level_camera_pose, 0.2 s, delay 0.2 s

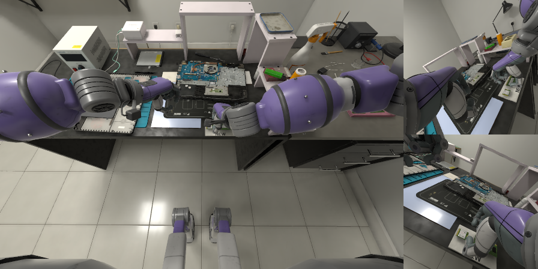R 48 463 285, -20 98 0, 0 0 100, 17, tips 17 25 107, 17 69 108, 6 44 74, -10 40 66. L -93 367 300, 28 96 10, -55 24 -80, 5, tips 17 -32 106, 18 -62 107, 7 -43 74, -10 -40 66. Base. Head 0 63. Camera 501, 0 89 45, 100 0 0
R512616321480598500500500600017t500500500i500500500m500500500r500500500 L477592325528596510445524420005t500500500i500500500m500500500r500500500 B500500500 E500500

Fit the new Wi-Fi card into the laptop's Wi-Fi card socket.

R512617321480598500500500600017t500501500m500501500 Lt500499499r500500501 E500499
